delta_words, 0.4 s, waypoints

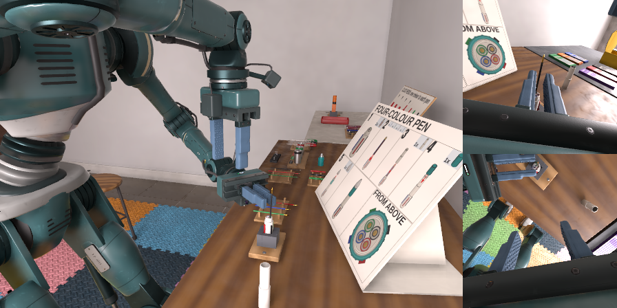R -5 167 553, 1 100 0, 60 0 -80, 60. L 69 278 607, 47 2 -88, -88 1 -47, 13. Base. Camera 377, 0 28 96, 100 1 0

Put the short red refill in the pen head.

R right 0 L right 10 up 2 away 63 tipaway 15 ccw 3 tipleft 21 open 16
